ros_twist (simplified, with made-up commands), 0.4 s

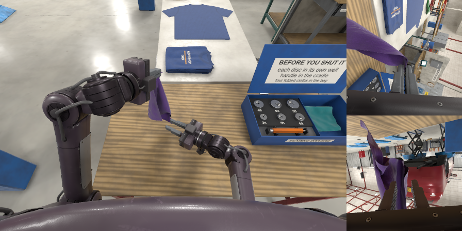R 461 10 175, 53 84 -13, -85 53 0, 26. L 505 51 415, 81 -43 -41, 42 -7 90, 2. Base. Head 0 56. Camera 125 0 748, 56 0 -83, 0 -100 0

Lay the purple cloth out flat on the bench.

right_twist: {linear: {x: 0.034, y: 0.037, z: 0.009}, angular: {x: 0.04, y: -0.04, z: 0.24}}
right_gripper: {position: 0.026}
left_twist: {linear: {x: 0.001, y: 0.000, z: 0.000}, angular: {x: 0.00, y: 0.00, z: 0.00}}
left_gripper: {position: 0.004}
cmd_vel: {linear: {x: 0.000, y: 0.000}, angular: {z: 0.000}}
head: {pan: 0.00, tilt: 0.00}
